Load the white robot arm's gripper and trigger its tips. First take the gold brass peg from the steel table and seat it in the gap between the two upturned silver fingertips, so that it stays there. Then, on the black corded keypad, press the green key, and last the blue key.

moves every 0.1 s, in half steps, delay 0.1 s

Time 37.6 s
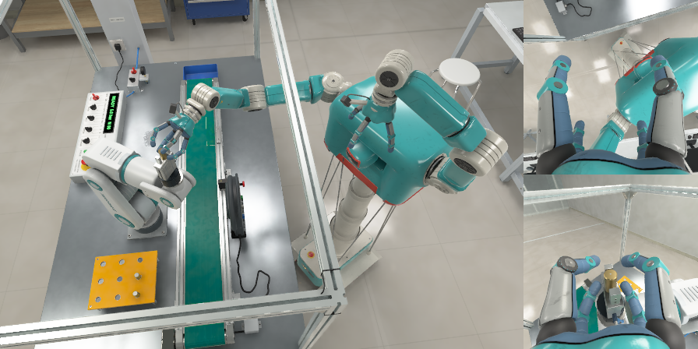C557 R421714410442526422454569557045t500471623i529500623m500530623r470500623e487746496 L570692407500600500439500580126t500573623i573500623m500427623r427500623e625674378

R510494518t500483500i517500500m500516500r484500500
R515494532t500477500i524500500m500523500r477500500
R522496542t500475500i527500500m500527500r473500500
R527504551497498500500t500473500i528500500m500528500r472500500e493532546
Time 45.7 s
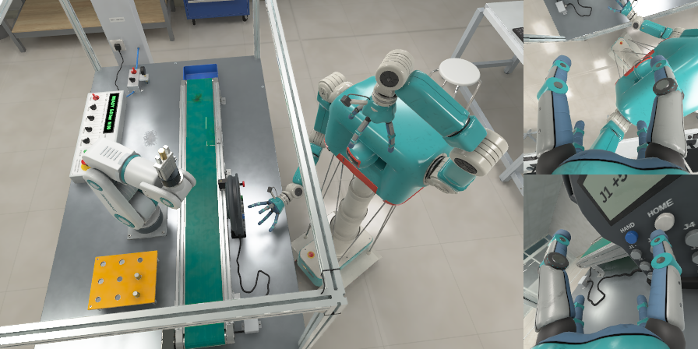C557 R492866426424503436496600509126t500427623i573500624m500573623r427500623e565831519 L570692407500600500439500580126t500573623i573500623m500427623r427500623e625674378

R500498449
R492498464e489496461
R484498479e489496473
R483498493
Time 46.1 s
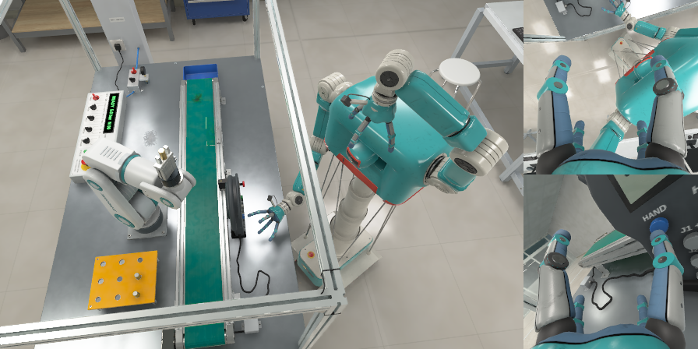C557 R491866416424503436496600509126t500427623i573500623m500573623r427500623e562830507 L570691407500600500439500580126t500573623i573500623m500427623r427500623e625674378

R487498498
R490498501
R492496500
R493496501
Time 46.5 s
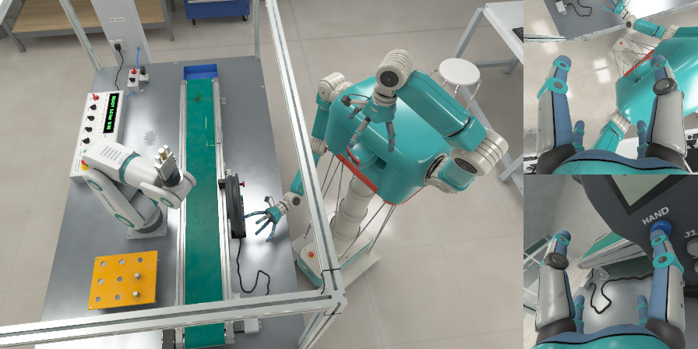C557 R489866415424503435496600509126t500427623i573500623m500573623r427500623e560830506 L570692407500600500439500580126t500573623i573500623m500427623r427500623e625674378

R492498500
R492498500
R492498500
R492498500
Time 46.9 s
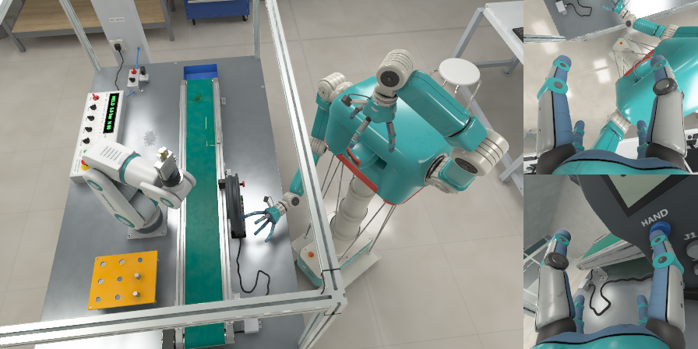C557 R487866415423503436496600509126t500427623i572500624m500573623r427500623e559830505 L570691407500600500439500580126t500573623i573500623m500427623r427500623e625674378

hold
hold
R497498500i502500499
R503498500
R513498502
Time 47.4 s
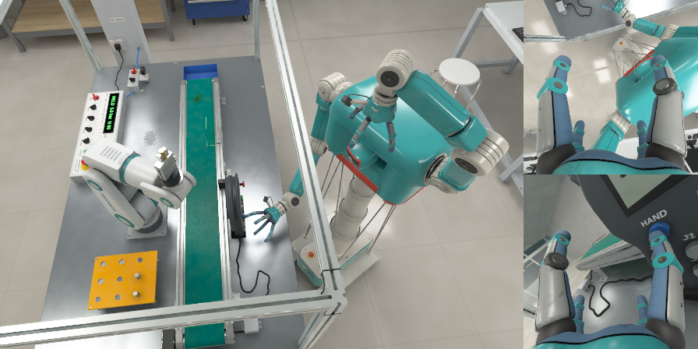C557 R487866415423503436496600509126t500427623i571500624m500573623r427500623e559830505 L570691407500600500439500580126t500573623i573500623m500427623r427500623e625674378

R524498505i503500499
R533496513
R544496519i501500500
R552496531i499500500
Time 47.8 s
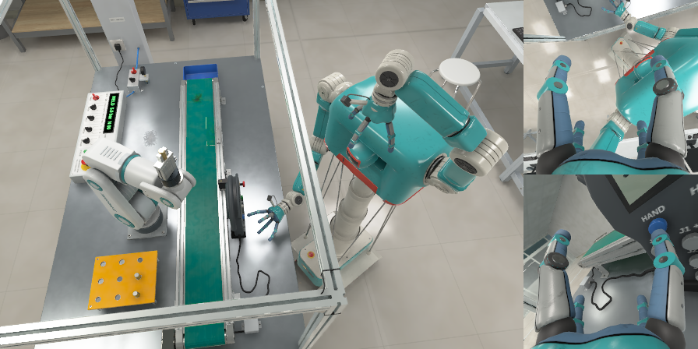C557 R494866418424503436497600509126t500427623i574500623m500573623r427500623e565830509 L570692407500600500439500580126t500573623i573500623m500427623r427500623e625674378

R556496538
R553496541
R548494538
R534496529
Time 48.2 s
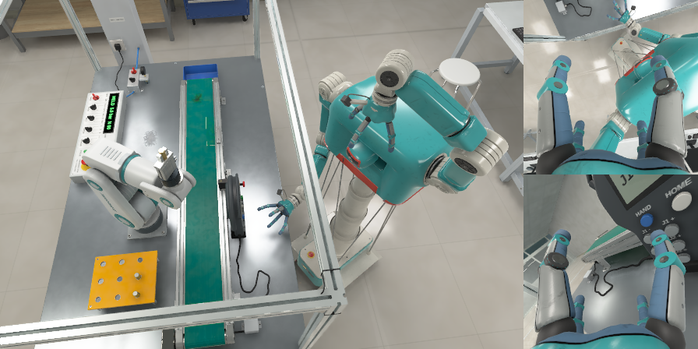C557 R504865425424503436497600509126t500427623i573500623m500573623r427500623e573831517 L570691407500600500439500580126t500573623i573500623m500427623r427500623e625674378

R520498517
R510498508
hold
hold
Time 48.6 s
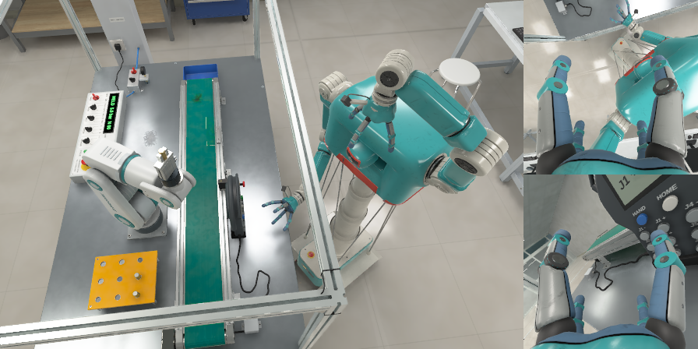C557 R508865428424503435496600509126t500427623i573500623m500573623r427500623e577830521 L570692407500600500439500580126t500573623i573500623m500427623r427500623e625674378

hold
hold
hold
hold
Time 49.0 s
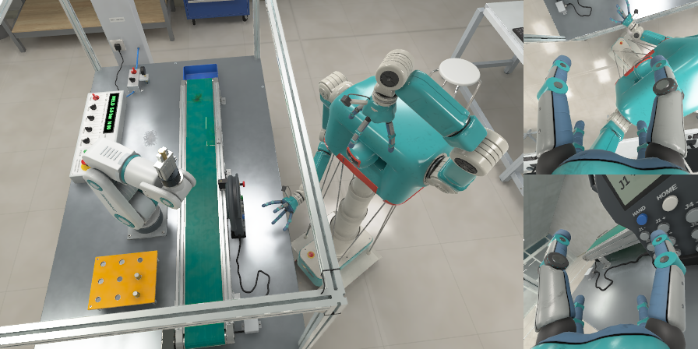C557 R508865428424503436496600509126t500427623i573500623m500573623r427500623e577830521 L570691407500600500439500580126t500573623i573500623m500427623r427500623e625674378

hold
hold
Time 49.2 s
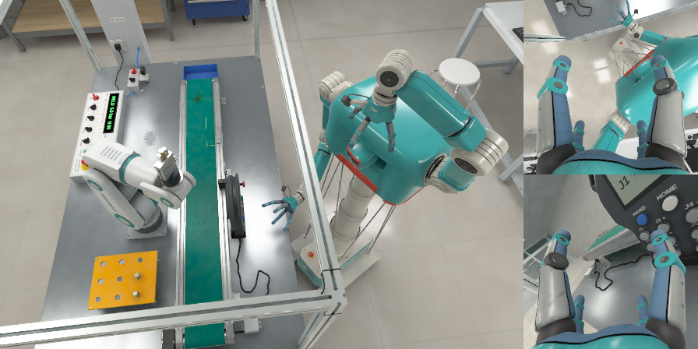C557 R508865428424503436496600509126t500427623i573500623m500573623r427500623e577830521 L570691407500600500439500580126t500573623i573500623m500427623r427500623e625674378

hold
hold
hold
hold
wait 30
done
